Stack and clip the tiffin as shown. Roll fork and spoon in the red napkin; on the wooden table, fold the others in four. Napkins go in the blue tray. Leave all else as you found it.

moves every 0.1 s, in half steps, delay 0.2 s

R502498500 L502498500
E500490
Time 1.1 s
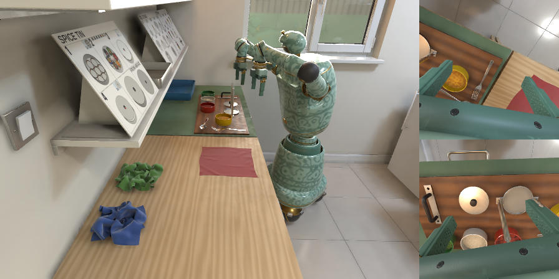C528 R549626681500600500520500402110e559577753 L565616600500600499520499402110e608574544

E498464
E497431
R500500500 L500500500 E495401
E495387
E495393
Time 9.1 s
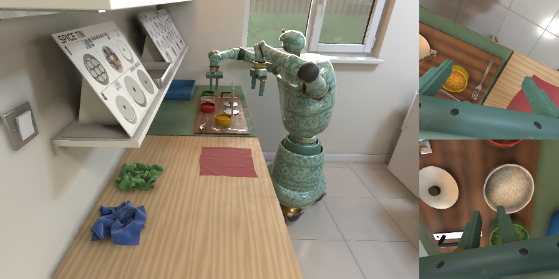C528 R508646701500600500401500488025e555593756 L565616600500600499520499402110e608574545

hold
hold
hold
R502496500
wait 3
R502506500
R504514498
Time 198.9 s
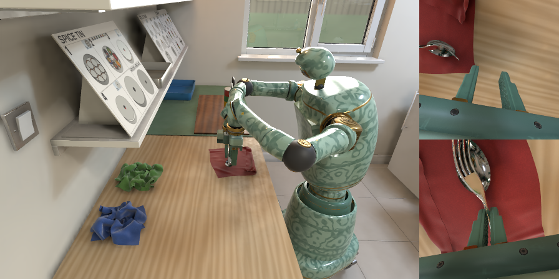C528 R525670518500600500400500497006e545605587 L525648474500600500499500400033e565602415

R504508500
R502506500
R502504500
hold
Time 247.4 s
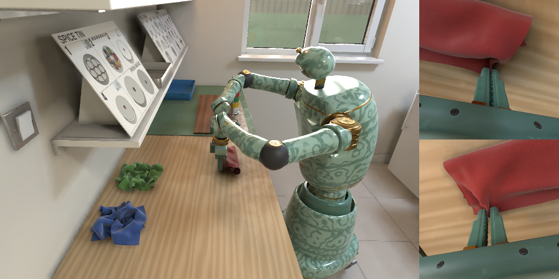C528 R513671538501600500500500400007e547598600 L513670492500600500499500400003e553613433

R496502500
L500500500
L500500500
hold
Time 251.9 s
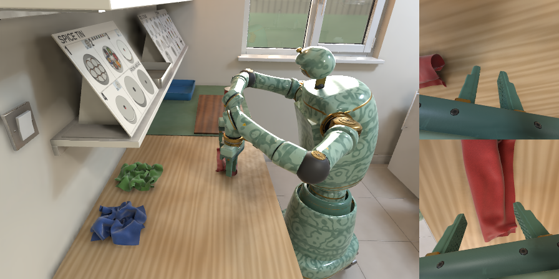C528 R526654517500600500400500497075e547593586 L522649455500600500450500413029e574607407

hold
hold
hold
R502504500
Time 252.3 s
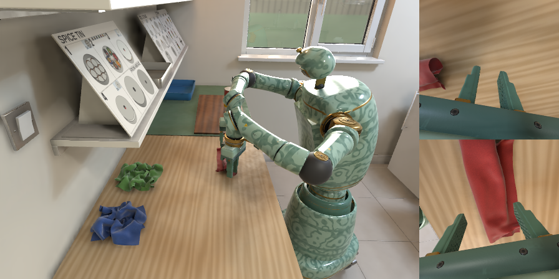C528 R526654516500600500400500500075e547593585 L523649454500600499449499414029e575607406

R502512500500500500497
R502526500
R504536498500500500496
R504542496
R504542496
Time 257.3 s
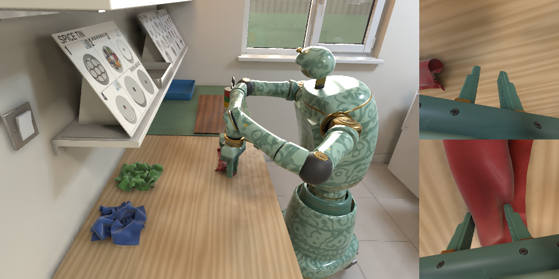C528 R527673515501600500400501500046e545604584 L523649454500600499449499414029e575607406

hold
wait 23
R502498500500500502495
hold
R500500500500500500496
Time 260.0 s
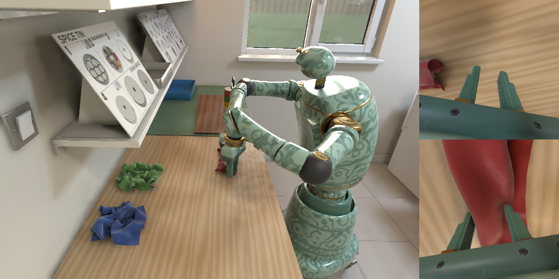C528 R527673515500600500400500500041e545604584 L523649454500600499449499414029e575607406

R500500500
hold
hold
hold
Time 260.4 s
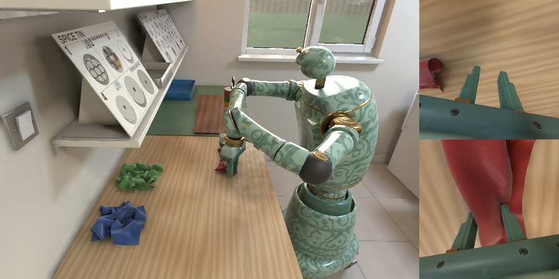C528 R527673515500600500400500500037e545604584 L523649454500600499449499414029e575607406

hold
hold
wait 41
R502498502500500500495
hold
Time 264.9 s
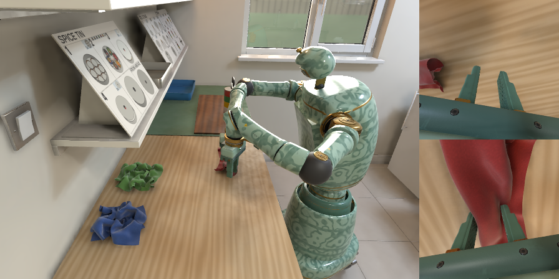C528 R527673515500600500400500500034e545604584 L523649454500600499449499414029e575607406

R500498500500500500496
R500500500
hold
hold
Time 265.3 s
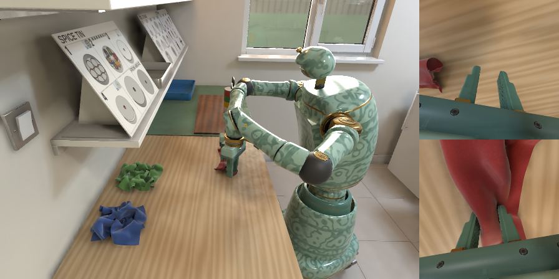C528 R527673515501600500400501500029e545604584 L523649454500600499449499414029e575607406

hold
hold
hold
hold
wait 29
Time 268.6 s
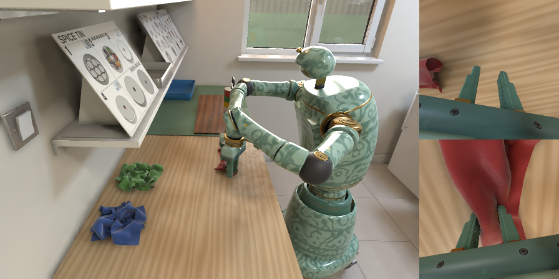C528 R527673515501600500400501500029e545604584 L523649454500600499449499414029e575607406

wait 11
R502498500500500500495
hold
R502498500500500500496
hold
hold
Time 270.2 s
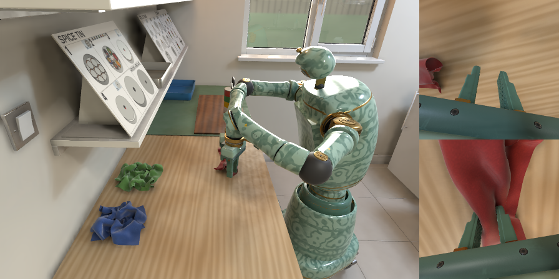C528 R527673515501600500400501500020e545604584 L523649454500600499449499414029e575607406

R500500500
hold
hold
hold
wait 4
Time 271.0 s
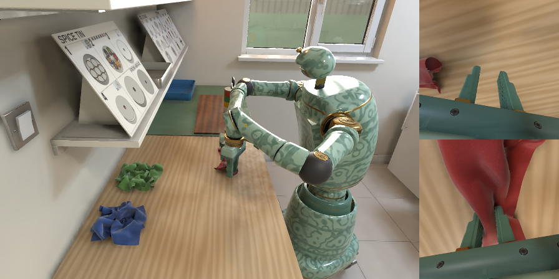C528 R527673515501600500400501500020e545604584 L523649454500600499449499414029e575607406

hold
hold
hold
hold
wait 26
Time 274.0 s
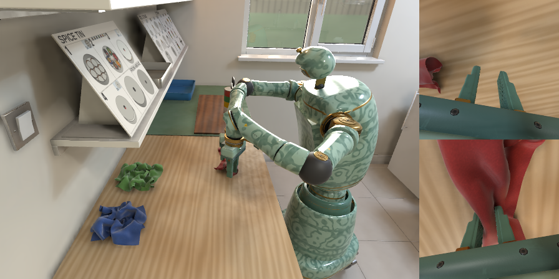C528 R527673515501600500400501500020e545604584 L523649454500600499449499414029e575607406

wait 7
R502498500500500500495
hold
R502500500500500500495
hold
R500500500500500500497
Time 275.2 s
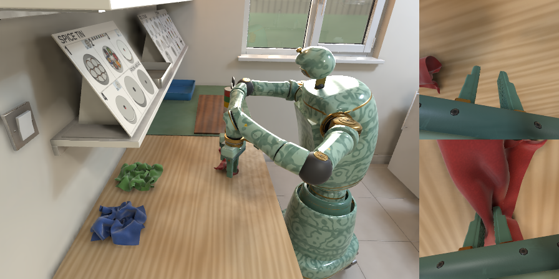C528 R527673515501600500400501500011e545604584 L523649454500600499449499414029e575607406

hold
R500500502500500502497
hold
R502500500500500500500
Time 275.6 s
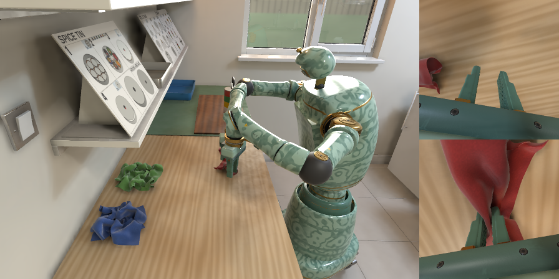C528 R527673515501600500400501500010e545604584 L523649454500600499449499414029e575607406

hold
hold
hold
hold
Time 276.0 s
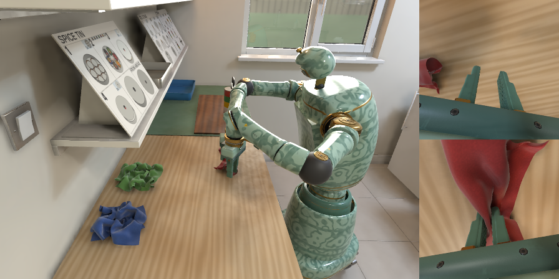C528 R527673515500600500400500500010e545604584 L523649454500600499449499414029e575607406

R500498500
R500496500
R500492500
R502486500
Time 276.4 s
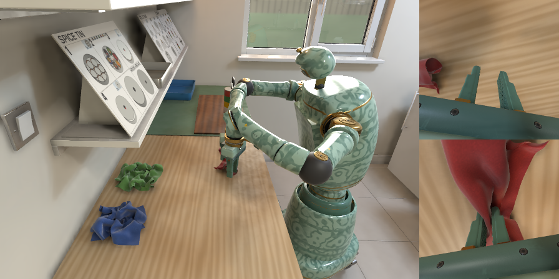C528 R527672515500600500400500500010e545604584 L523649454500600499449499414029e574607406

R502482500
R500480500500500500497
R500476500502502502500
R502472500
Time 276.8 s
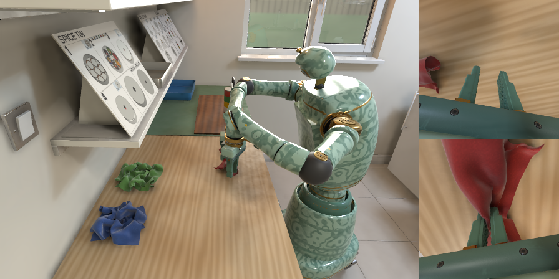C528 R527669515500600500400500500006e545602584 L523649454500600499449499414029e575607406

R502470500500500500504
R500466500
R502464500
R502462500
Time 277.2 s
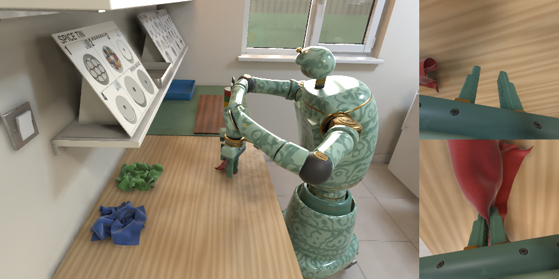C528 R527664515500600500400500501006e546598584 L523649454500600499449499414029e575607406

R502466500
R502472500
R502478500
R502486500
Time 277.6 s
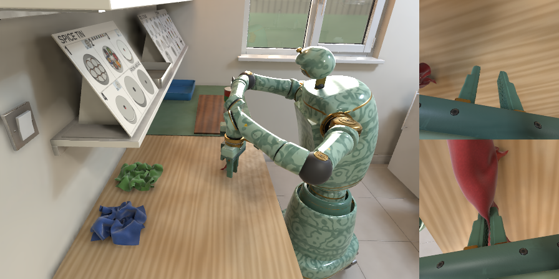C528 R527657515500600500400500501006e547594584 L523649454500600499449499414029e575607406

R502492500
hold
hold
hold
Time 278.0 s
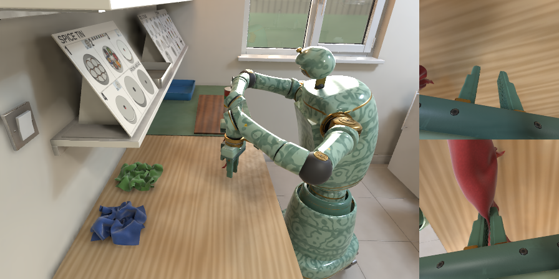C528 R527655515500600500400500501006e547593584 L523649454500600499449499414029e575607406

E491492
E467471
E435442
E410419
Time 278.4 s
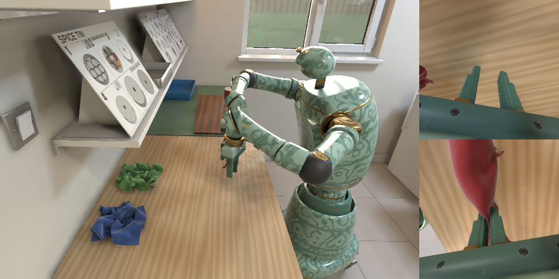C528 R527655515500600500400500501006e547593584 L523649454500600499449499414029e575607406

E403412
E418426
hold
hold
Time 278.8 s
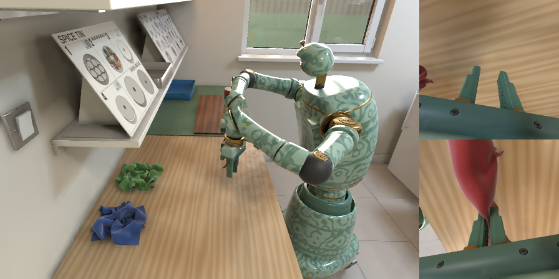C528 R527655515500600500400500501006e547593584 L523649454500600499449499414029e575607406

hold
hold
hold
hold
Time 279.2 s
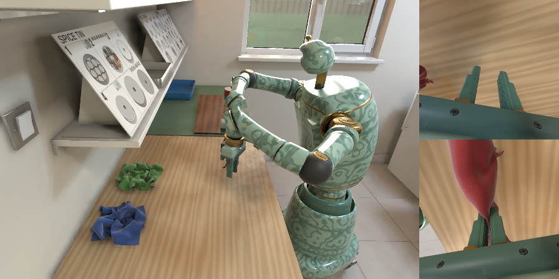C528 R527655515500600500400500501006e547593584 L523649454500600499449499414029e575607406

hold
R502490503
R501480506
R501468511
R503456514
R503442517
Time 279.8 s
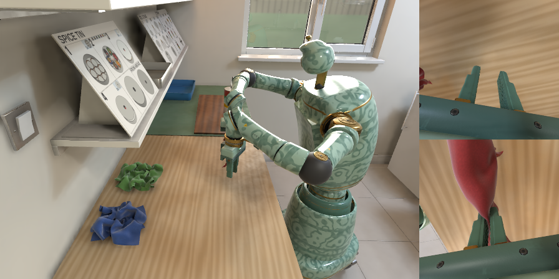C528 R527652516500600500400500501006e547591585 L523649454500600499449499414029e575607406

R502436520
R503430521
R503430521
R504434523
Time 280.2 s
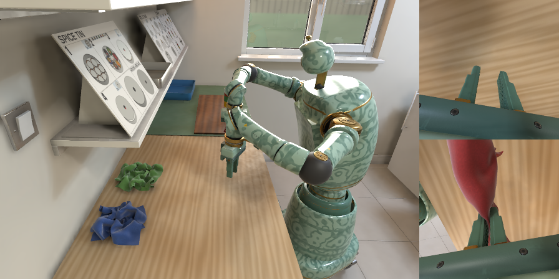C528 R527639520500600500400500501006e550583589 L523649454500600499449499414029e575607406

R504438528e515470522
R504440535e515472526
R505446541
R507452549
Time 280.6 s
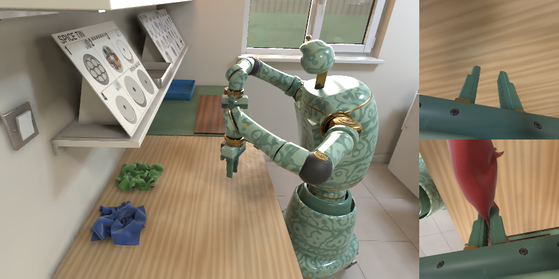C528 R527627525500600500400500501006e553576594 L523649454500600499450499414029e574607406

R507458553
R507458556
R508458558
R510458559
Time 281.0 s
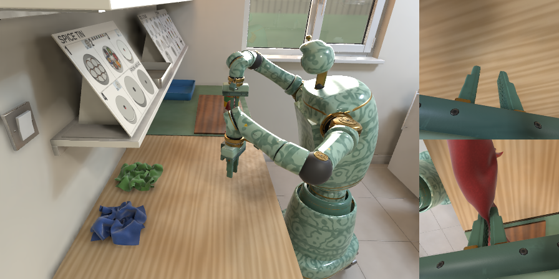C528 R528617536500600500400500501006e557571603 L523649454500600499449499414029e575607406

R509460557
R507458556
R507458556
R508458558
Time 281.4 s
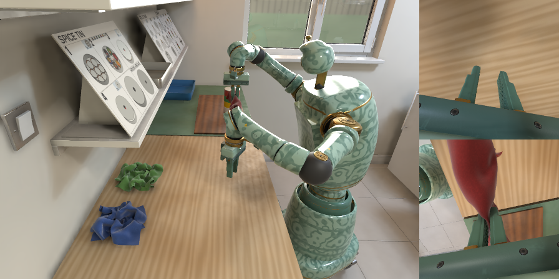C528 R529608549500600500400500501006e563567612 L523649454500600499449499414029e575607406

R509460557
R509458557
R508460555500500500500
R505462550
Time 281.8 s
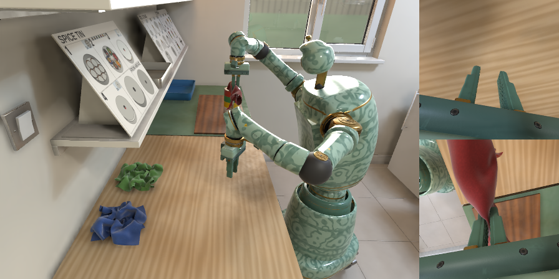C528 R530599562500600501400500501006e569563620 L523649454500600499449499414029e575607406

R506470543
R505478529
R504484519
R501490511
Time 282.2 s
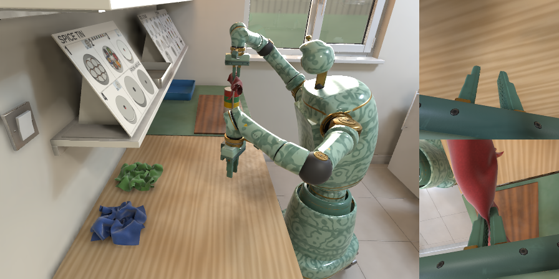C528 R531593570500600500400500501006e575560624 L523649454500600499450499414029e575607406

hold
hold
hold
hold
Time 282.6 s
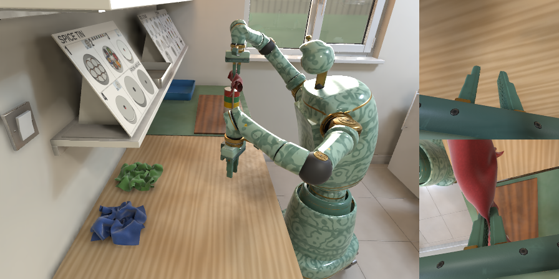C528 R531592572500600501400500501006e575560625 L523649454500600499449499414029e574607406

hold
B500499500
B500497500
B500496501
B500496501
B500496501
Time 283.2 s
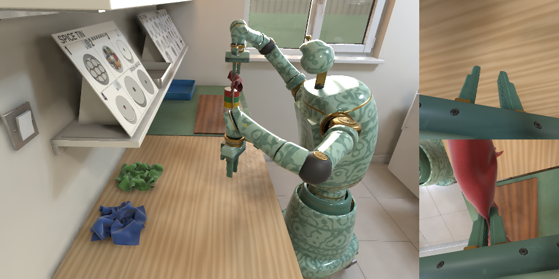C528 R531592573500600501400500501006e575560625 L523649455500600499450499414029e575607407

B499495501
B499494501
B500494501
B500493501
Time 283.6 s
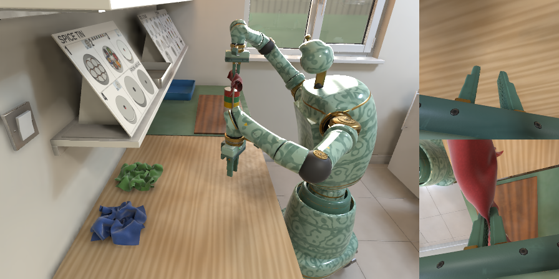C528 R531592575500600501400500501006e575560627 L523649457500600499450499414029e575607409

B499492501
B499492502
B500491502
B500491502
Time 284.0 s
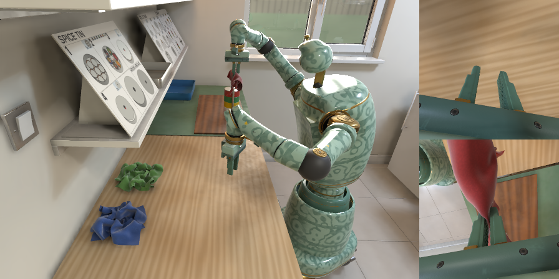C528 R531592578500600501400500500006e575560630 L524648460500600499450499413029e576607412

B499490502
L503498501 B499490501
B500490502
B500489502
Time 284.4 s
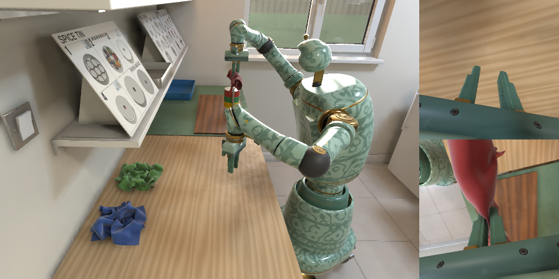C528 R531592581500600501400500500006e575560634 L525649463500600499451499413029e577607415

B499489502
B499489502
B499489502
B499489502
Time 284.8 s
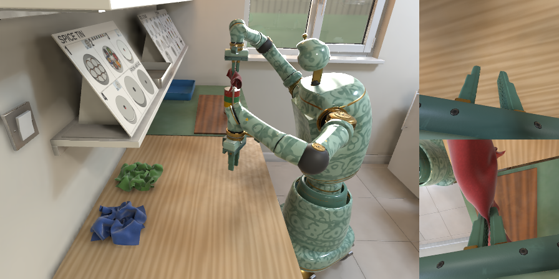C528 R531592585500600501400500499006e574560638 L525649467500600499451499413029e578607420

B500489502
B500489502
B499489502
B499489502
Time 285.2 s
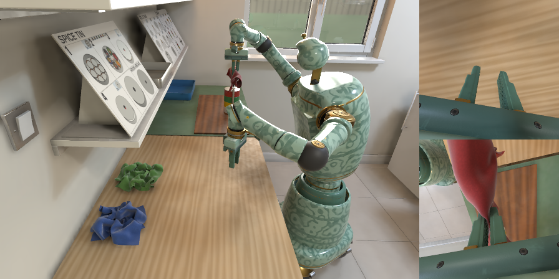C528 R531592589500600501400500499006e574560642 L526649471500600499452499412029e579607424

B499489502
B500490502
B500490502
B499490502
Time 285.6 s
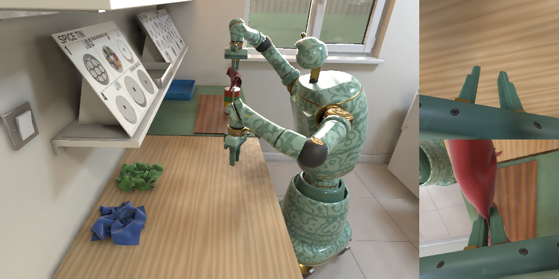C528 R531592592500600501400500498006e574560646 L527649474500600499452499412029e580607428

B499490502
B500491501
B500492501
B499492501
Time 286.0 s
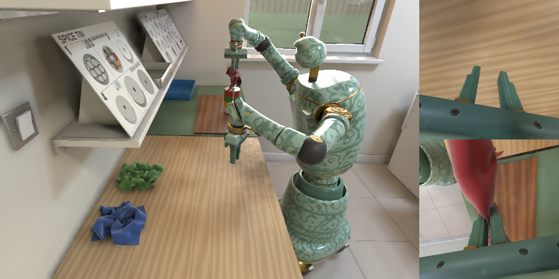C528 R531592596500600501400500497006e573560650 L527649478500600499453499412029e580607432

B499493501
B500493501
B500494501
B500495502
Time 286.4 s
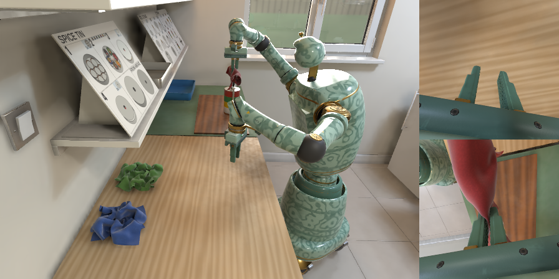C528 R531592599500600501400500497006e573560653 L527649481500600499453499412029e581607435

B500495501
B500496501
B499497501
B499497500
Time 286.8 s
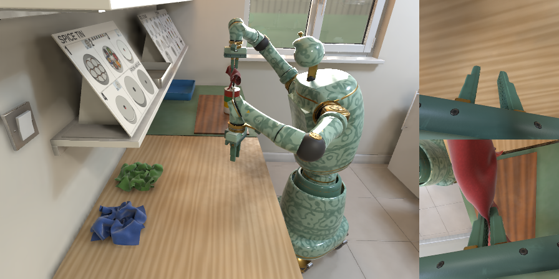C528 R531592600500600501400500497006e573560654 L528649482500600499453499412029e581607436

hold
hold
hold
B500499501
